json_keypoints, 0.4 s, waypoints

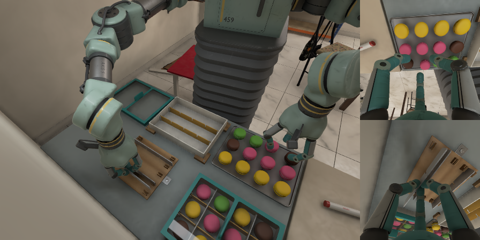R 644 -169 61, 0 0 -100, -98 20 0, 0, tips 0 -8 147, 6 5 146, -6 5 146. L 436 223 119, 0 0 -100, 25 -97 0, 47, tips 0 32 147, 27 -16 147, -28 -16 147. Base. Camera 801 77 553, -60 -28 -75, -40 92 -2
{"right": {"points": [643.6, -168.6, 181.4, 653.5, -170.5, 61.4, 633.9, -166.5, 61.4], "thumb": [0.0, -7.9, 146.9], "index": [6.1, 5.3, 146.0], "middle": [-6.1, 5.0, 146.3]}, "left": {"points": [435.9, 223.3, 238.8, 444.5, 190.5, 118.9, 427.4, 255.5, 118.7], "thumb": [0.0, 31.5, 147.0], "index": [27.3, -15.6, 146.5], "middle": [-27.7, -15.6, 146.7]}, "base": [0.0, 0.0, 0.000]}

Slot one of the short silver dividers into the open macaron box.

{"right": {"points": [610.0, -148.5, 211.2, 620.4, -148.6, 91.2, 599.7, -148.5, 91.3], "thumb": [0.0, 6.5, 139.1], "index": [-7.9, -5.7, 136.0], "middle": [7.7, -5.3, 136.5]}, "left": {"points": [435.4, 223.3, 239.1, 444.1, 190.4, 119.2, 426.9, 255.5, 119.0], "thumb": [0.0, 32.1, 146.8], "index": [27.8, -15.7, 146.7], "middle": [-28.1, -15.7, 146.8]}}
